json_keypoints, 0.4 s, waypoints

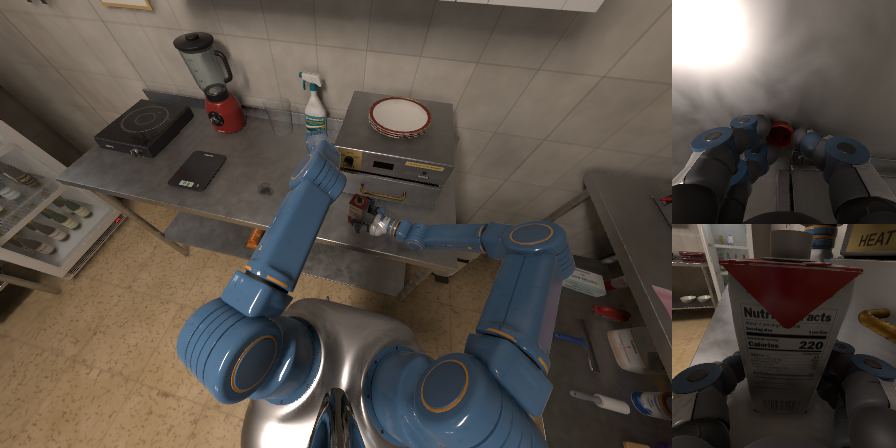R 513 43 43, 30 93 -20, 95 -31 0, 50, tips 0 -38 116, 15 34 117, -15 35 117. L 632 220 23, 1 -4 -100, 98 17 0, 15, tips 0 19 116, 16 -21 117, -16 -16 117. Camera 47 17 730, 51 13 -85, 25 -97 0
{"right": {"points": [477.2, -69.1, 67.5, 479.9, 53.5, 43.1, 546.4, 32.0, 43.1], "thumb": [0.0, -37.9, 116.3], "index": [15.3, 34.5, 116.8], "middle": [-15.0, 34.7, 116.8]}, "left": {"points": [631.2, 225.1, 143.2, 649.3, 223.4, 23.3, 614.8, 217.3, 23.2], "thumb": [0.0, 18.8, 115.8], "index": [15.9, -21.1, 117.4], "middle": [-15.8, -16.5, 117.4]}}

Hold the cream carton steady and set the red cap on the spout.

{"right": {"points": [477.3, -69.0, 67.1, 487.2, 51.2, 42.6, 539.4, 34.4, 42.6], "thumb": [0.0, -28.6, 113.9], "index": [14.6, 28.2, 115.3], "middle": [-15.3, 27.9, 114.9]}, "left": {"points": [627.9, 229.7, 141.8, 636.8, 226.8, 21.7, 616.9, 223.3, 22.0], "thumb": [0.0, 15.1, 113.8], "index": [13.9, -17.1, 115.5], "middle": [-13.8, -14.4, 116.4]}}
